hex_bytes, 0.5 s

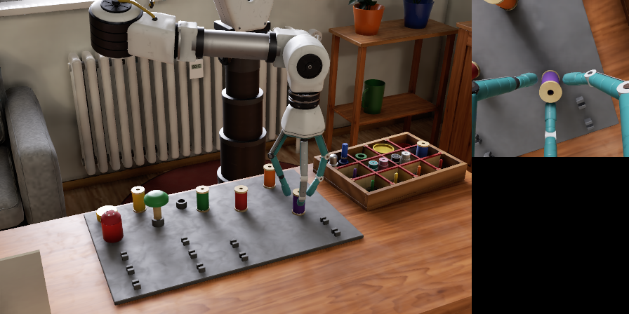R 127 642 1058, 0 100 0, 87 0 -50, 37, tips 0 -25 200, 21 13 200, -21 13 200. Base. Camera 1534, 0 46 89, 100 1 0

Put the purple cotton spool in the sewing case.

7F67FB808800800800D9D80084C7FF7BF7DA8018357DA801800800800
